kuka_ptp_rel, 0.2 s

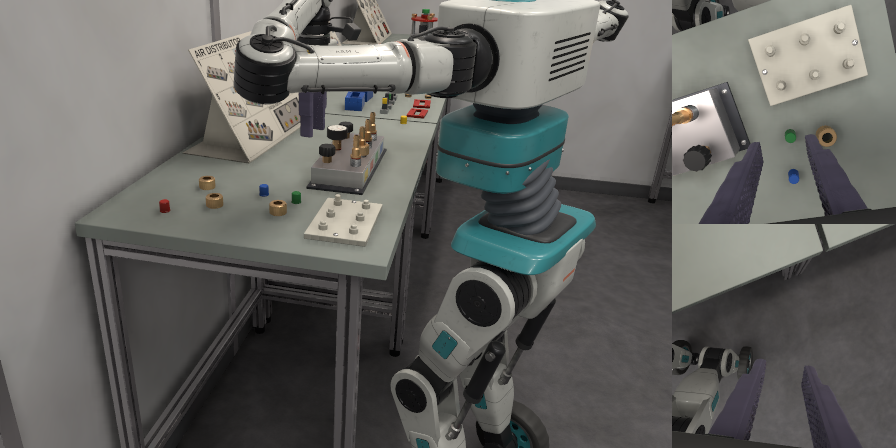R joints 120 92 -99 126 -78 107 39, 301 -398 1028, 0 0 -100, -5 -100 0, 40. L joints 90 65 -69 129 104 -106 -96, 330 261 1029, 0 0 -100, -30 95 0, 47. Torso joints 368. Base. Camera -484 1151 1390, 58 -69 -43, -76 -65 2

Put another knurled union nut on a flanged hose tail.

R: PTP_REL {A1 -0.01, A2 0.02, A3 -0.02, A4 -0.04, A5 -0.02, A6 -0.02, A7 -0.06}
L: PTP_REL {A1 0.05, A2 -0.16, A3 0.01, A4 0.05, A5 0.07, A6 -0.03, A7 0.22}
SET_base({forward 0.0, left 0.0, turn_left 3.47})
